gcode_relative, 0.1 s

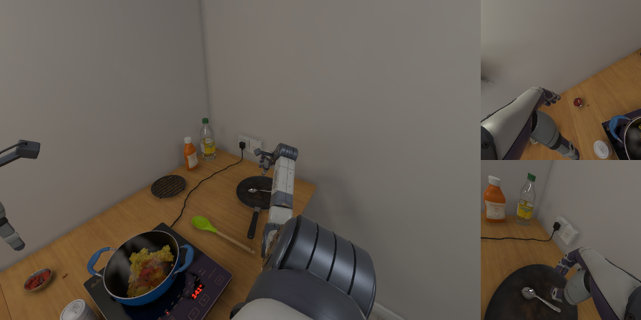R 339 -803 951, 27 -4 -96, 48 -86 17, 30, tips 15 24 124, 24 69 125, 6 69 126, -10 40 66, -22 39 60. L 620 -84 1167, 0 0 -100, -100 0 0, 96, tips 15 12 123, 21 -106 124, 4 -106 125, -13 -107 122, -28 -104 102. Base. Head -63 33. Camera 91 -79 1498, 38 -75 -55, -89 -46 0

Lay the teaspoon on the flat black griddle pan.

M2
